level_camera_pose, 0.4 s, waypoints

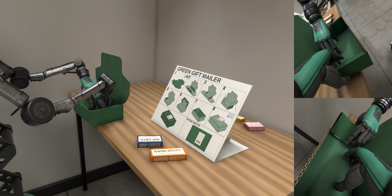R -223 468 1122, 8 99 6, -48 -1 88, 77, tips 14 2 124, 21 93 126, 4 94 125, -13 95 121, -28 96 106. L -320 448 1237, 2 100 0, -64 1 77, 54, tips 16 -24 124, 21 -99 126, 4 -88 125, -12 -84 121, -28 -90 109. Base. Camera 1265, 0 32 95, 100 -1 0
R444617531508599506452499588077t500500500i500500500m500500500r500500500l500500500 L420612559502600500436501577054t500500500i500500500m500500500r500500500l500500500 B500500500

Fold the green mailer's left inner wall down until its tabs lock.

R444620530508600504452501588079t501498500i500499500m500499500l500501500 L420611561520595478439530573052t499498500i500496499
